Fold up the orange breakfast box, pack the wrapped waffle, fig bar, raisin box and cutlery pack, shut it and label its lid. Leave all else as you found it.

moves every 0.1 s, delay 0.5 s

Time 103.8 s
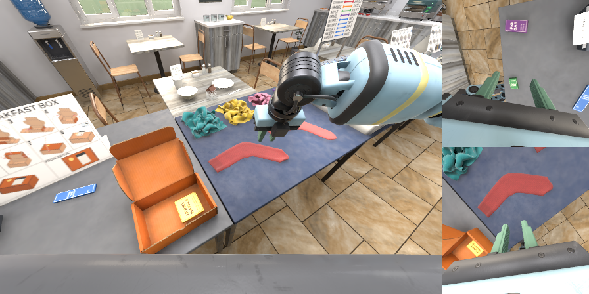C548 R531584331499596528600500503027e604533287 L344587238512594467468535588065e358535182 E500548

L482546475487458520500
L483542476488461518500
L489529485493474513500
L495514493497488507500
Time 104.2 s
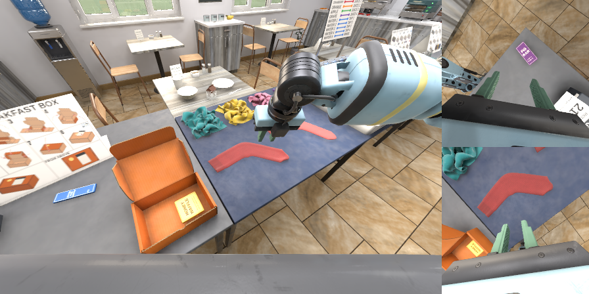C548 R531584331499596528600500503027e603533287 L330599225514590459413531538065e358532183 E500548

L499504498499496502500
hold
hold
L501515496500500500497e499507501
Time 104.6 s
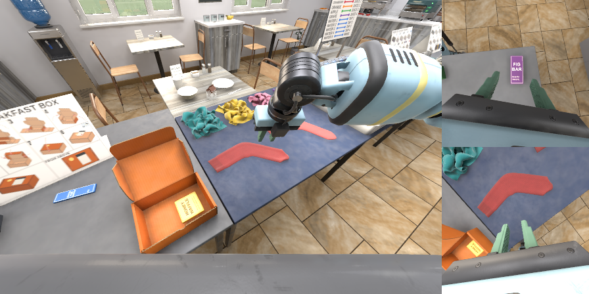C548 R531584331499596528600500503027e604533287 L322618214519585451404507474065e355534190 E500548

L503530493500498500500
L504534493
L503529493500499500500
L503524494
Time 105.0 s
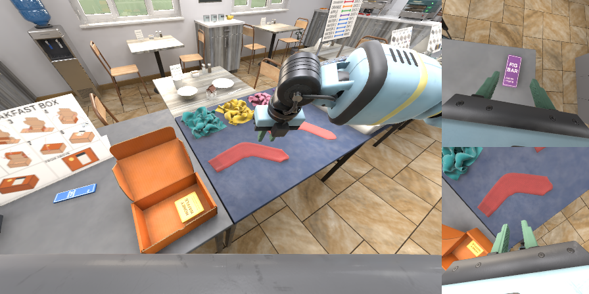C548 R531584331499596528600500502027e603533287 L321622212520585451407500462065e354535192 E500548

L503519495
L502511497
hold
hold
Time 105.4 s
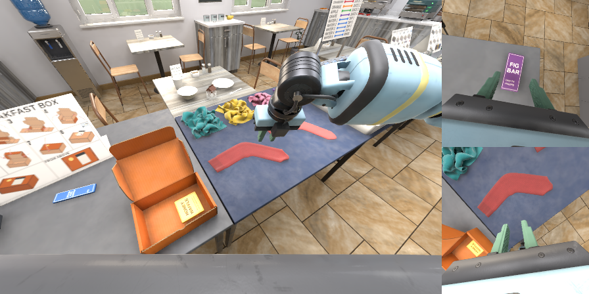C548 R531583331499596528600500503027e604532287 L322631210521585451408500461062e353538194 E500548

L500499500501500501480
hold
L499500500500500500500
hold
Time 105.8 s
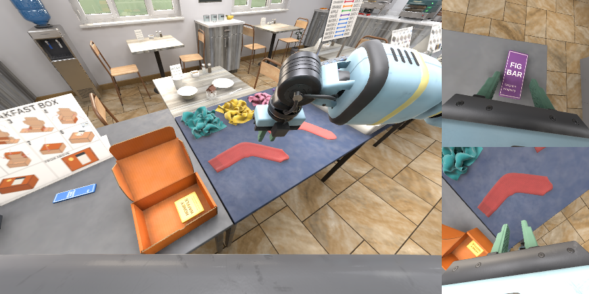C548 R531583331499596528600500503027e604532287 L323640208521584451408500460062e352540198 E500548

hold
L500500500500500500497
hold
hold
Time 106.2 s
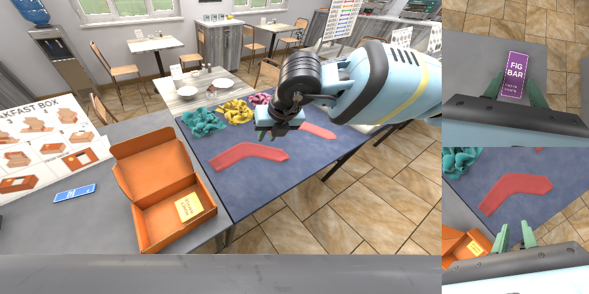C548 R531584331500596528600500502027e603532287 L323639208521585452408500460045e352540197 E500548

L500487500
L500474500e505491484
L500467499e506490481
L500470500
L500482501
L500494500
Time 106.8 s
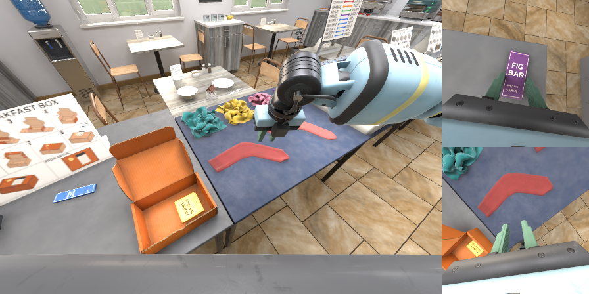C548 R531584331500596528600500502027e603532287 L323639208521585451408500460044e352540197 E500548

hold
L500500500
B499500501
B497498510
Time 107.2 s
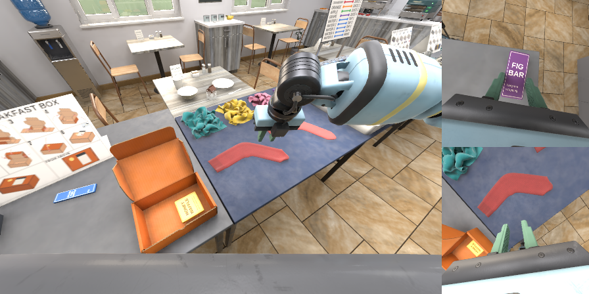C548 R531584331499596528600500502027e603533288 L322628208521585452408500460044e355536191 E500548

B492494527
B487491545
B483488557
B481487561
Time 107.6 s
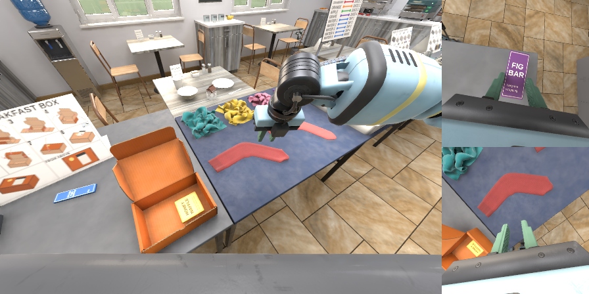C548 R531584331500596528600500503027e603533287 L323626208521585451408500460044e355535190 E500548

B482488558
B485490549
B490493535
B495497516
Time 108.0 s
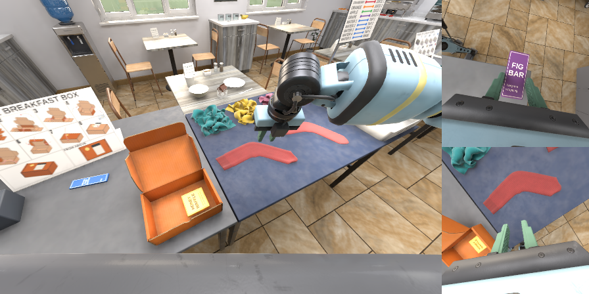C548 R531584331500596527600500503027e605533286 L323626208521585451408500460044e354535194 E500548

L500500502
hold
hold
hold
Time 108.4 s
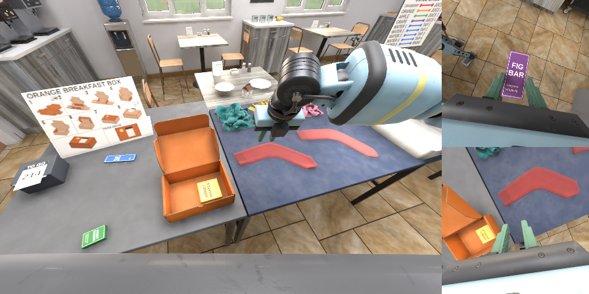C548 R531584331500596528600500502027e604533287 L323626208521585452408500460044e354535193 E500548

hold
R529500500 L521495516507518490500
R553500500 L541491533514535480500
R543500499 L551487539517542477500e505498488
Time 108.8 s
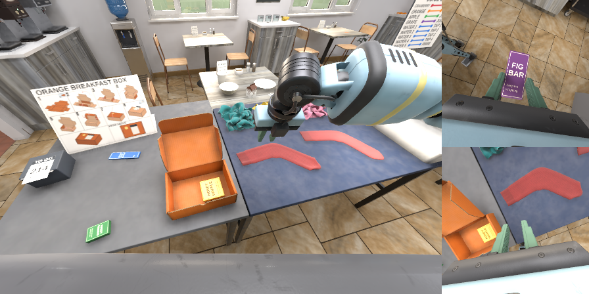C548 R531584331500596528600500502027e604533287 L323626208521585452408500460044e355535190 E500548

R516501499 L552487539517542477500e503502492
L549489539517543477500e501505496
L549490540517544477500e499506500
L550489540518544479500e497508504
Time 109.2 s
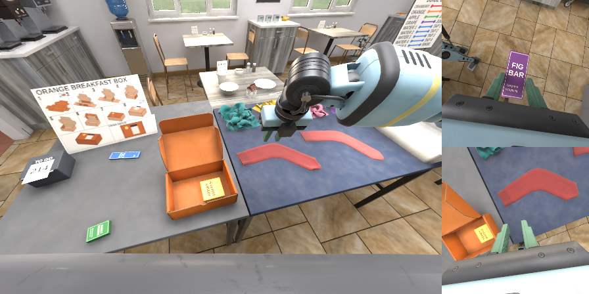C548 R539584331500596528600499502027e608533285 L329625213521586454403512478044e356535189 E500548

L552488539518544480500e495510510
L551488539518544481500e494510512
L551488539519545482500e493512518
L550488540519545483500e491512523
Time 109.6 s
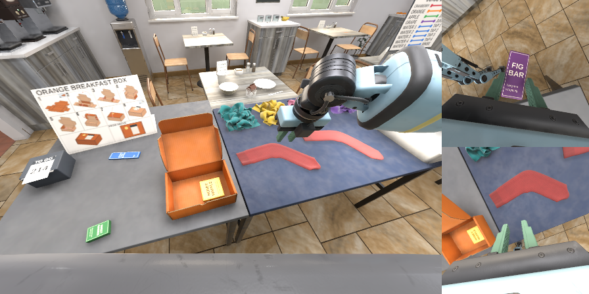C548 R546584331499596528600500503027e615535279 L350620230523590463419539544044e357535185 E500548

L551488540520545485500e491511531
L551488540520545486500e491510536
L550488539520545487500e492510539
L550488539520546488500
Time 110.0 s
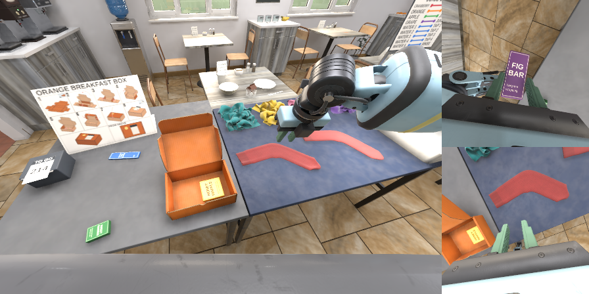C548 R546584331500596528600500502027e615534279 L371615246526592471477535591044e355538189 E500548

L551489539520546490500
L551488540521546491500
L550488539522546492500
L550490538522546493500
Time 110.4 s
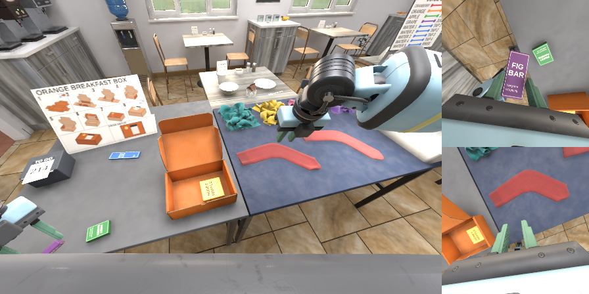C548 R546584331500596528600500502027e615535279 L393609263529594481546504589044e351543201 E500548

L551494535522546494500
L551501532522546495500e517504554
L552507528522546497500e521505553
L553515524523546498500e525509551
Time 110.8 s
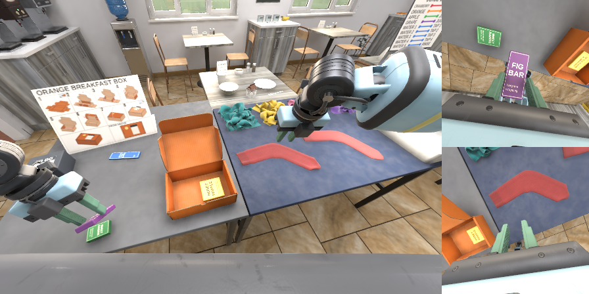C548 R546584331500596528600500502027e615535279 L414604280531595489590475536044e350546223 E500548

L554522520523546499500e528514548
L555527517524545499500e532517544
L552526515523542500500e532516538
R500500500 L532517509514526500500
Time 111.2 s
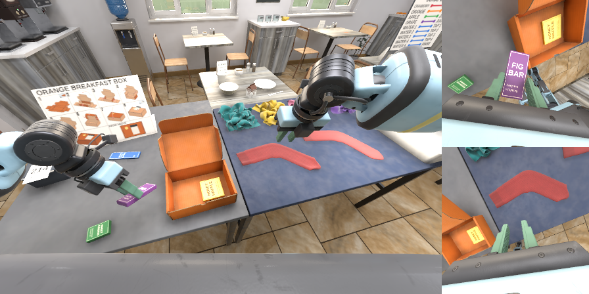C548 R546584331500596528600500502027e615535279 L436603295533594498587469462044e355548247 E500548

L510506503505509500500
L499502501501501500500
L498501500
hold
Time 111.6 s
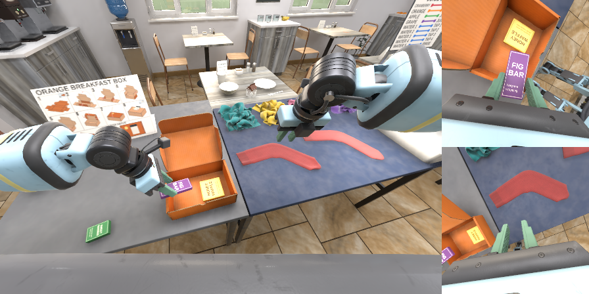C548 R546584331500596528600500502027e615535279 L459612303535593507541492409044e367553269 E500548

hold
hold
L500521500501499499500
L500543500
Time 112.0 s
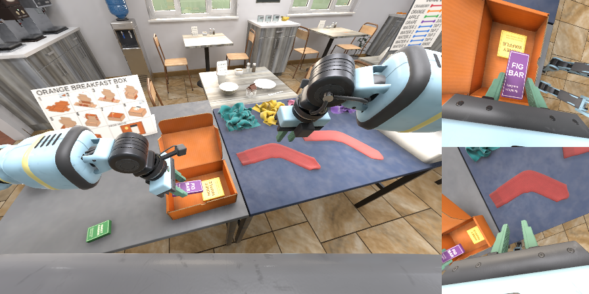C548 R546584331500596528600500503027e615535279 L465615305536593509526500403044e373556275 E500548

L500552499500499500500
L500546500
L500534499e505514500
L500523499500500500510e503508501
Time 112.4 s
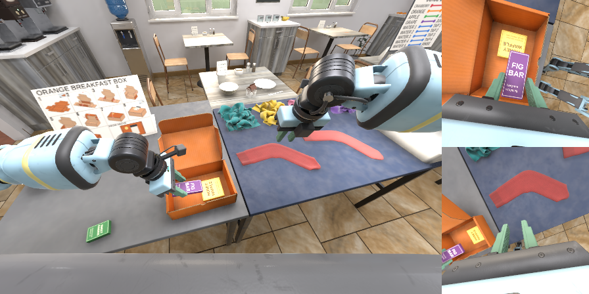C548 R546584331500596528600500502027e615535279 L465616305536593510526500403044e373556275 E500548

L500511500
L500506500
hold
hold
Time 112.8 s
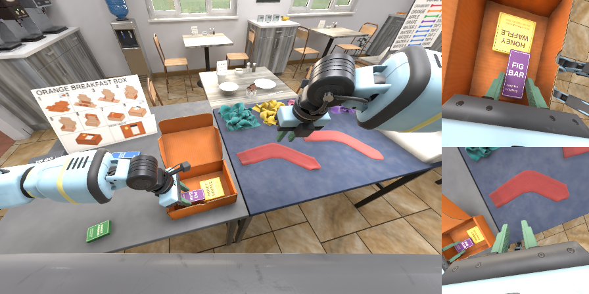C548 R546584331500596528600500502027e615535279 L465636305536593510527500404045e375566274 E500548

hold
L500476500
L499454500500500500510
L493448499
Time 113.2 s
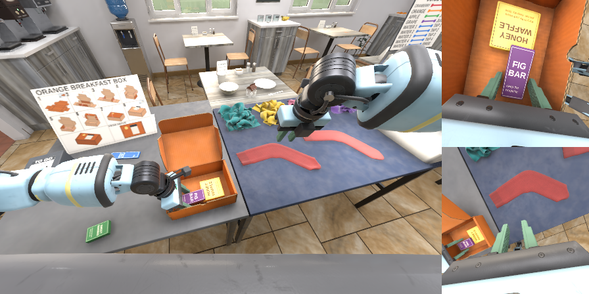C548 R546584331500596528600500502027e615534279 L465640305536593510527500404055e376568274 E500548

L485454495500499500500
L470463490500498500500e474476474
L457474485500498500500e468479460
L448486481500497500500e465484447
L444495479499497500500
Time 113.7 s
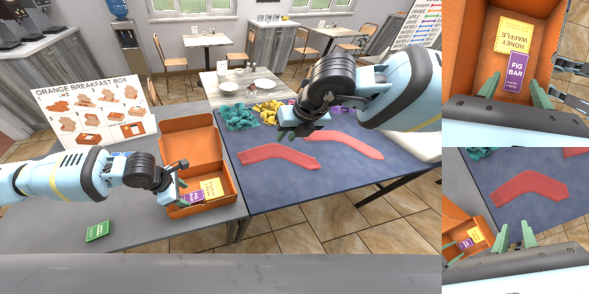C548 R546584331499596528600500502027e615534279 L464628305536593510527500404065e374564274 E500548

L443503479499497500500
L443508479500497501500
L443511479500497501500
L443511479500497500500
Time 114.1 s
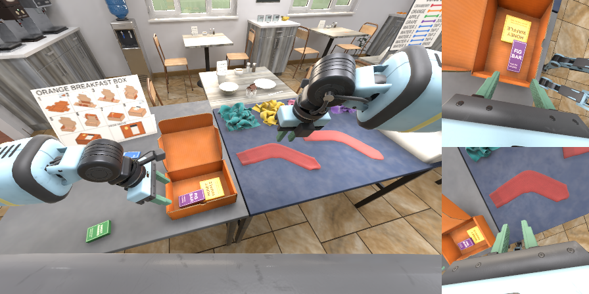C548 R546584331499596528600500503027e615534279 L450614300536592512530501405065e363554263 E500548

L442511479499497500500
L442511478499497501500
L447510480500497501500e504490456
L454509483e505494466
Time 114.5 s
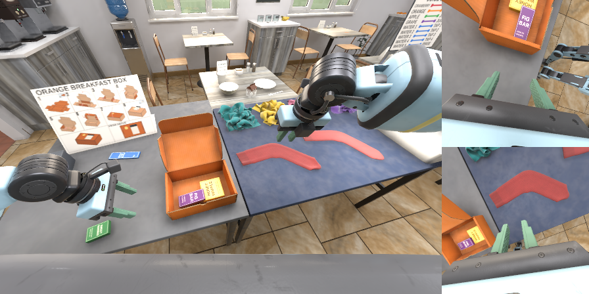C548 R546584331499596528600500503027e615534279 L426615290536592514535500406065e352550235 E500548

L470506489500499500500e504498481
L486503495499499500500
L496500500
L499500500
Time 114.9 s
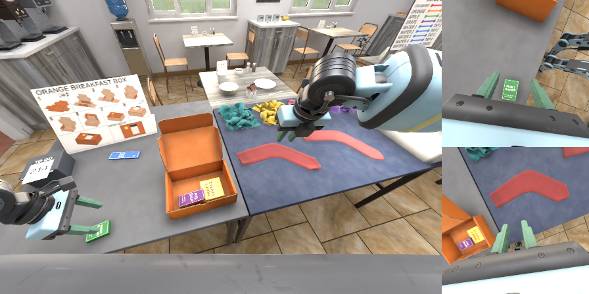C548 R546584331499596528600500503027e615534279 L401620281535593515539500408065e350544210 E500548

hold
hold
L503516500500500500497
L505531499500500500497
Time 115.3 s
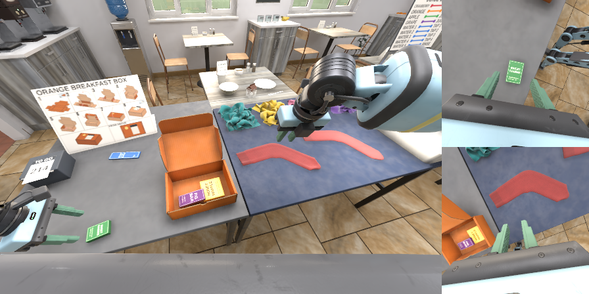C548 R546584331499596528600500502027e615534279 L390622277535592515541500409065e351543200 E500548

L506534499
L505530500
L504525501
L504520501
L502511501
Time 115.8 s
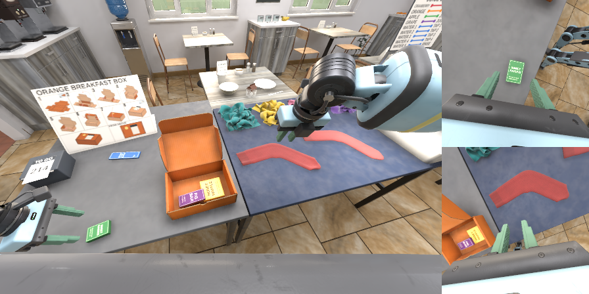C548 R546584331500596528600500502027e615534279 L391624277535593515541500409062e351543202 E500548

hold
hold
L500500499500500500480
hold
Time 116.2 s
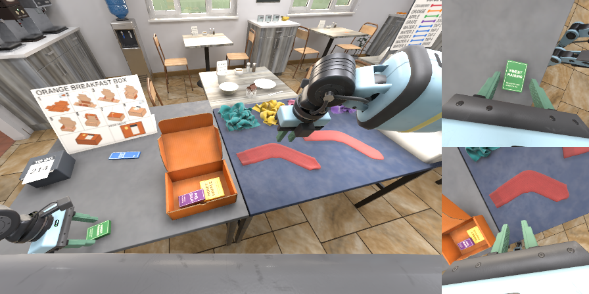C548 R546584331500596528600500502027e615534279 L393636277535593515541500409062e350545209 E500548

hold
hold
hold
hold
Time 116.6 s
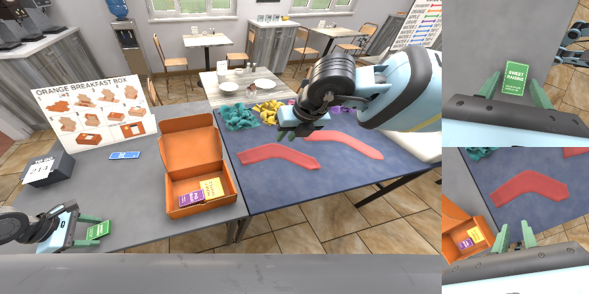C548 R546584331500596528600500503027e615534279 L393640278534593515541500409062e350546211 E500548

L501480501500499500500
L505462503500498500500
L517461509500493501500
L530472516499487502500
L540481522498482502500
L545487524498480501500
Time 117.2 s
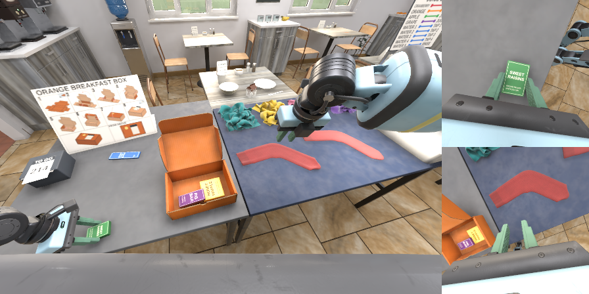C548 R546584331500596528600500502027e615535279 L393640277535593515541500409044e350545211 E500548

L548489524499479501500
L549490524499478502500
L550489525499478502500e513513570
L554489526498476501500
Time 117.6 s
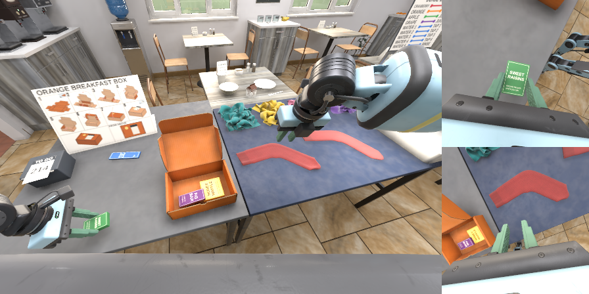C548 R546584331500596528600500502027e615535280 L400626281531593518550500413044e350544209 E500548

L555488527499475501500
L556488527500475501500
L556489527500475500500e553508573
L557491527501475500500e559506565
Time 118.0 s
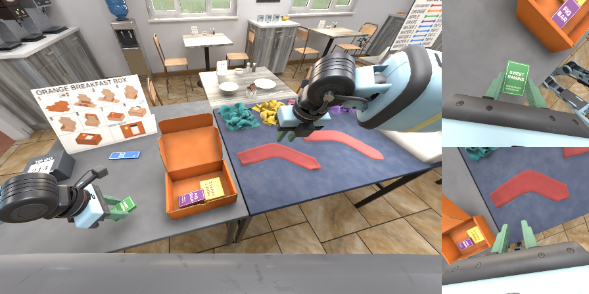C548 R546584331500596528600500502027e615534279 L420621291522594524574500432044e351550230 E500548

L556494527503475500500e564508556
L556500526503475499500e567512545
L557507526503475499500e569513537
L557510527504475499500e571513529
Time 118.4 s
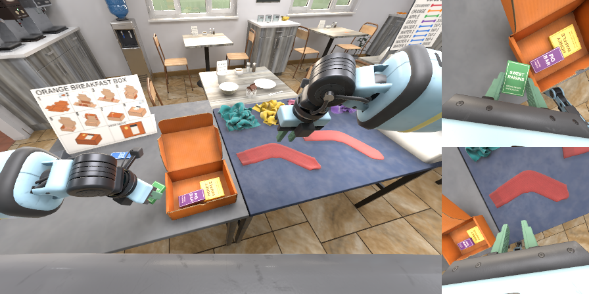C548 R546584331500596528600500502027e615534279 L443616302511595529592501462044e364555264 E500548

L547512522504480499500e560512518
L525507511503489499500
L506502503
hold
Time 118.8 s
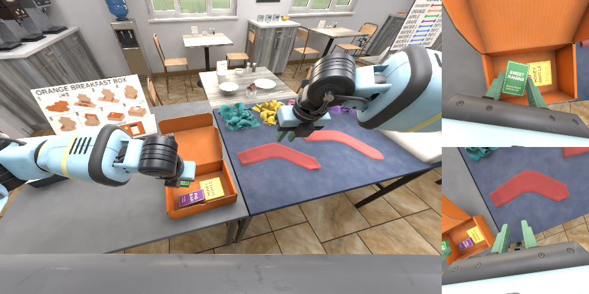C548 R546584331500596527600500502027e615535279 L466614314499594533600502498044e391559288 E500548

hold
hold
hold
L500500501
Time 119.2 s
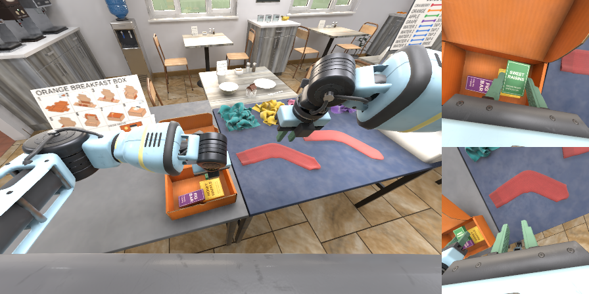C548 R545584331499596528600500502027e614534279 L485617324490593536596500527044e414563297 E500548

hold
hold
L501500500
hold
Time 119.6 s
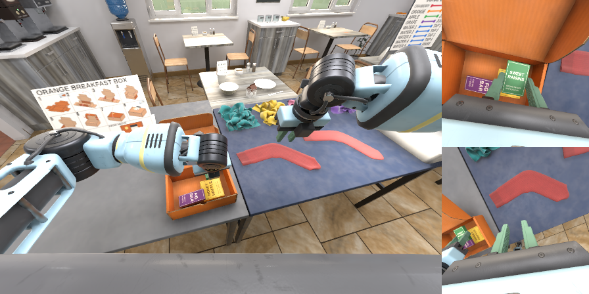C548 R546584331500596528600500502027e615535279 L485618324490593537596500527044e414563297 E500548

L500501500
L500514499
L499531499
L499538499
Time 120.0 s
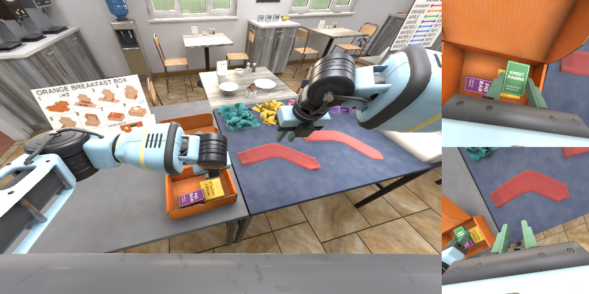C548 R546584331500596528600500502027e615535279 L485618324490593537596500527044e414563297 E500548

L500535500
L501526500e504511498
L500518499500500500511
L500509500
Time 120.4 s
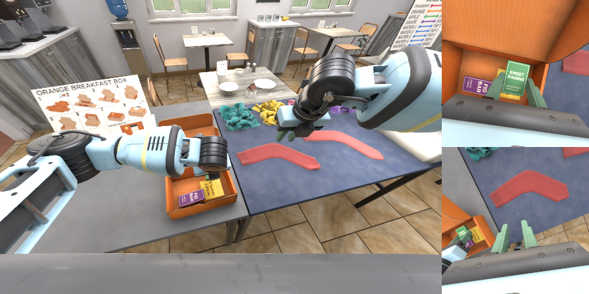C548 R546584331500596528600500502027e615535279 L485622324490593537596500527044e415565297 E500548

L499504500
hold
hold
hold
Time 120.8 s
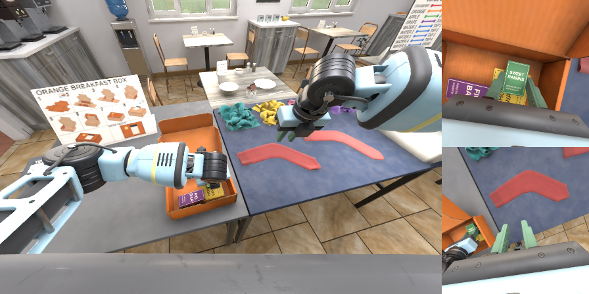C548 R546584331500596528600500502027e615534279 L485635324490593537596500527044e416572295 E500548

L499475500
L496452499500499500505e493476506
L485450494499495499500e484474503
L470464486498491499500e472483496
L454478480498486498500e458491488
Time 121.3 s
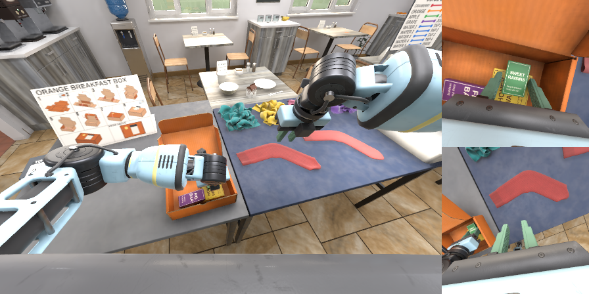C548 R546584331500596528600500502027e615534279 L485637324490593537596500527055e416573295 E500548

L443488475497483497500e448496480
L437493472497482496500e443497472
L436494471497481496500e442496465
L438494474497481497500e445494460
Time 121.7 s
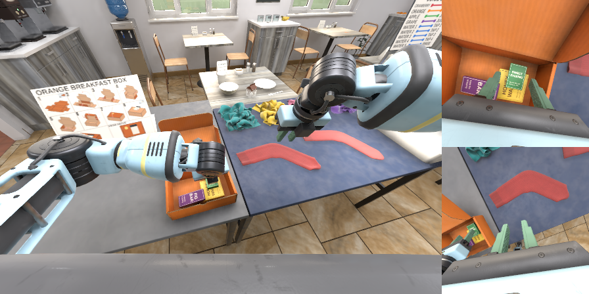C548 R546584331499596528600500503027e615534279 L482622322490593536596499529060e412566296 E500548

L440495479496481497500e450491457
L443498492497481498500e458490458
L446501506497481498500e468491463
L452503525498481499500e481493476
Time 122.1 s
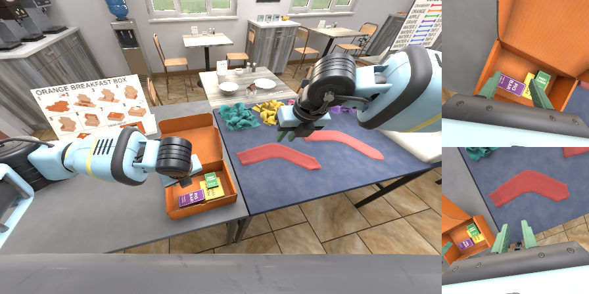C548 R546584331499596528600500503027e615534279 L460615312487594530586496550060e391563288 E500548

L456507539498481500500e492497490
L458508548498481500500e500499501
L459509552498481500500e506500509
L460509554499481500500
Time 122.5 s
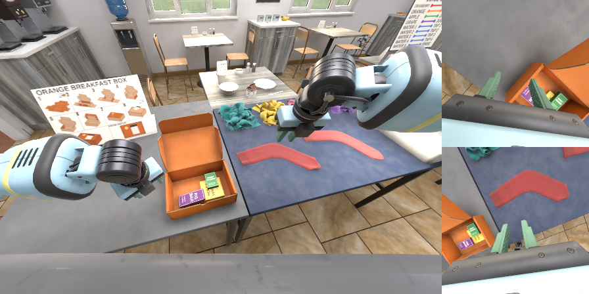C548 R546584331499596528600500503027e615535279 L435613304485596522569494572060e370560270 E500548

L462509553499482500500
L463510550499483500500
L465509548499483500500
L469508543499485500500
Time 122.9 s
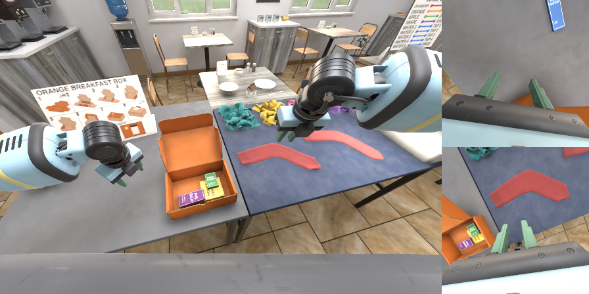C548 R546584331500596528600500502027e615535279 L415615318481597514546496589060e365558264 E500548

L474506538500487501500
L477506534500489501500
L484504524500492501500
L492502513500496501500
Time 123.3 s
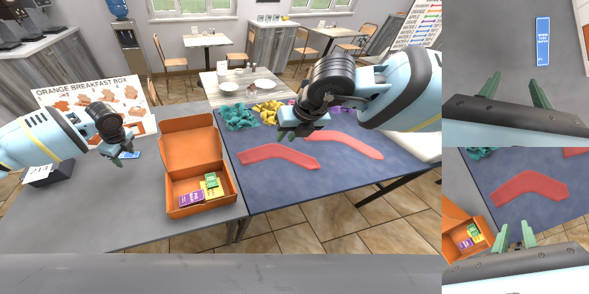C548 R546584331500596528600500502027e615534279 L398619340479598506520499598060e371559271 E500548

L497501506
L500500502
hold
L500500500
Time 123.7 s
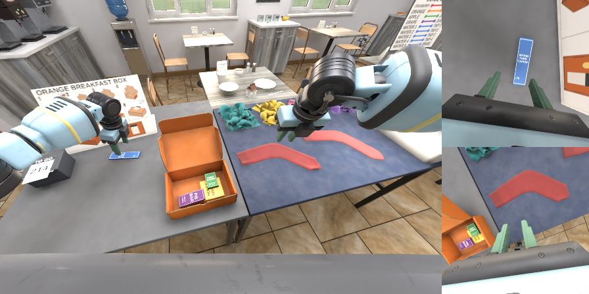C548 R546584331500596528600500502027e615534279 L386622357479598500499500600060e382561282 E500548

hold
hold
L492516501500499500497
L484531501
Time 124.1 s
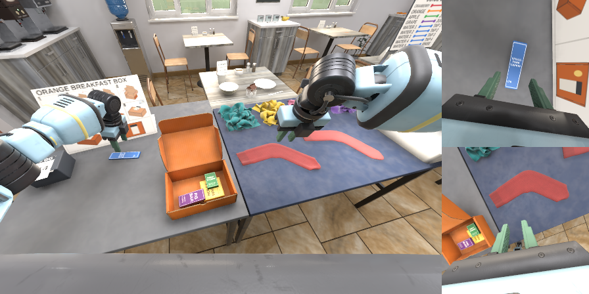C548 R546584331500596528600500502027e615534279 L383622360479598499495500600060e386561285 E500548

L486534500
L494527500e508509503
L498524499e508508503
L498522499e509509503
L499515499e506507502
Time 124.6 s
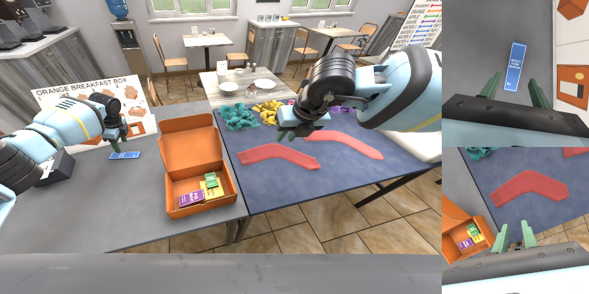C548 R546584331499596528600500502027e614534279 L381627361479598499494500600057e387562285 E500548

L499505500e502502501
Le500501500
L500503500500500500480
hold
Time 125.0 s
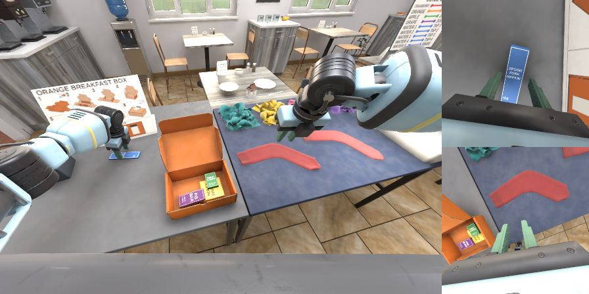C548 R546584331500596528600500502027e615534279 L378639361479598499494500600057e391567286 E500548

hold
hold
hold
L499503498498500500497
